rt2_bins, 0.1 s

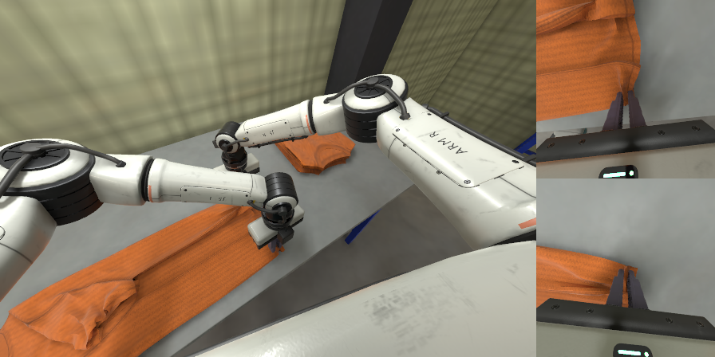R 522 -43 817, 1 0 -100, 28 -96 0, 10. L 328 -101 817, 1 -1 -100, 29 -96 1, 11. Base. Head -17 49. Camera 144 -23 1339, 63 -20 -75, -30 -96 0

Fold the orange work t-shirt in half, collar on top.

0 129 128 129 129 127 128 242 129 128 130 128 128 128 240 128 128 128 128 128
